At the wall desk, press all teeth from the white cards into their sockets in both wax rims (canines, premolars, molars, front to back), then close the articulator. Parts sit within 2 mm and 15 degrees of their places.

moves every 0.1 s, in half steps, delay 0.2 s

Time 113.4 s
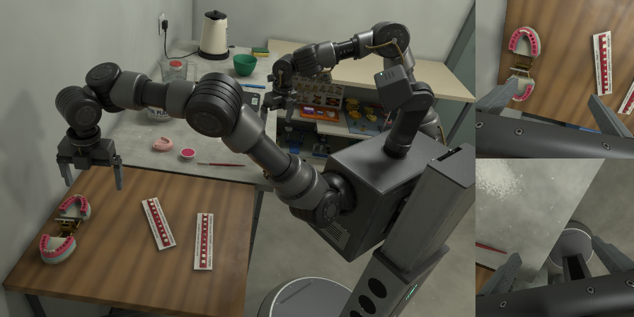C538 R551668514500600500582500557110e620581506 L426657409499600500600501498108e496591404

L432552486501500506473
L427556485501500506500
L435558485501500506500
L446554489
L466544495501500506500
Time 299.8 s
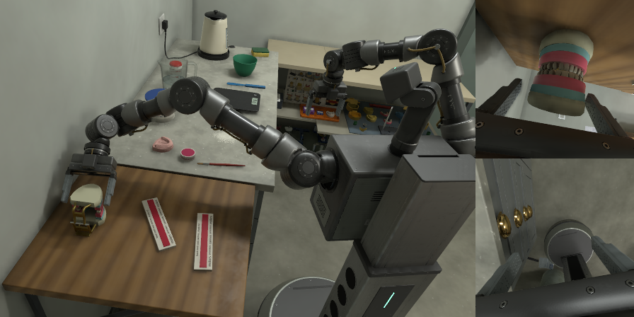C538 R599668540500600500599500511110e656581501 L416678415498550414600500498099e480623474

L500492513506500500500
L499484524513500500500
L501472536523500499500
L503452547528500500500
L504432557531500500500
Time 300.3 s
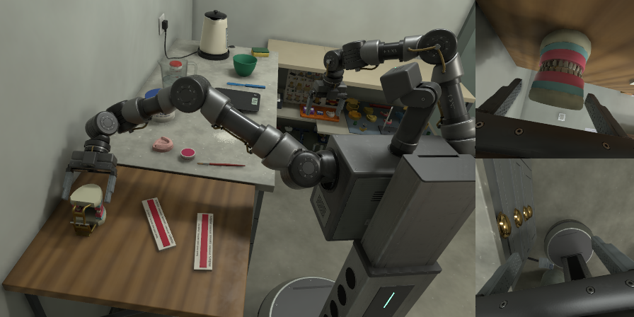C538 R600668540500600500599500511110e656581501 L416676418498555416600500498099e481619474

L502422556533500499500
L502426548534500500500
L501440533531500500500
L501456520528500500500
L500472513520500499500
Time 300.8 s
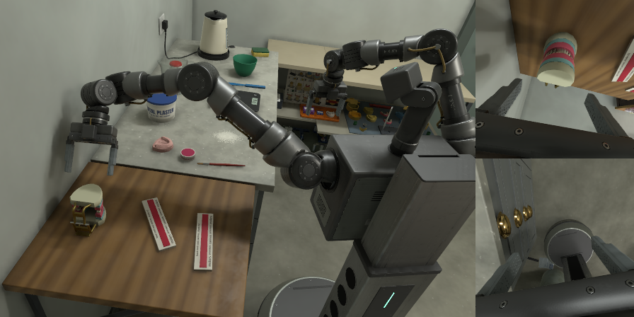C538 R600668540500600500599500511110e656581501 L417660430498575434600500498099e486609472

hold
hold
hold
hold
hold
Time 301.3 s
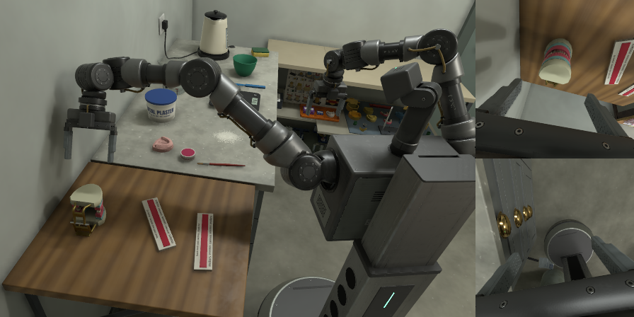C538 R600668540500600500599500511110e656581501 L416656432499582443600500498099e487607470

hold
L502500499
hold
hold
L500500500
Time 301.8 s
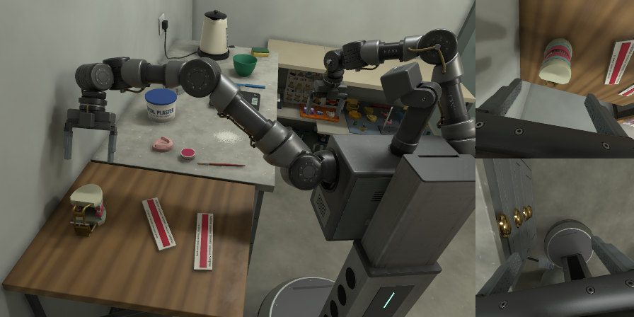C538 R600668540500600500599500511110e656581501 L417656432499582443600500498099e487607470

hold
hold
